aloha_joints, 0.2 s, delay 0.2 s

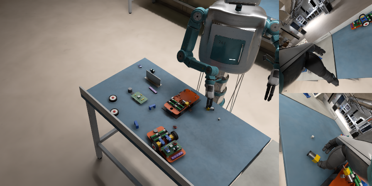R joints 20 11 -51 105 -6 -79 44, 411 -22 59, 2 0 -100, 98 18 2, 39, tips 15 20 125, 24 74 125, 6 74 125. L joints 44 38 -15 122 41 -110 32, 467 279 327, 0 0 -100, -100 0 0, 96, tips 15 12 123, 21 -106 124, 4 -106 125. Torso joints 430. Base. Camera 1770 42 1389, -67 -28 -69, -38 92 0
[0.776, 0.671, -0.263, 2.129, 0.720, -1.921, 0.565, 1.00, 0.015, 0.012, 0.123, 0.021, -0.106, 0.124, 0.004, -0.106, 0.125, 0.340, 0.191, -0.893, 1.836, -0.105, -1.370, 0.763, 0.41, 0.015, 0.020, 0.125, 0.024, 0.074, 0.125, 0.006, 0.074, 0.125, 0.430, 0.000, 0.000, 0.000]

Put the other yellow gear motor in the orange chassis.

[0.776, 0.671, -0.264, 2.129, 0.720, -1.921, 0.565, 1.00, 0.015, 0.012, 0.123, 0.021, -0.106, 0.124, 0.004, -0.106, 0.125, 0.318, 0.171, -0.912, 1.751, -0.145, -1.291, 0.791, 0.41, 0.015, 0.020, 0.125, 0.024, 0.073, 0.125, 0.006, 0.073, 0.125, 0.430, 0.000, 0.000, 0.000]
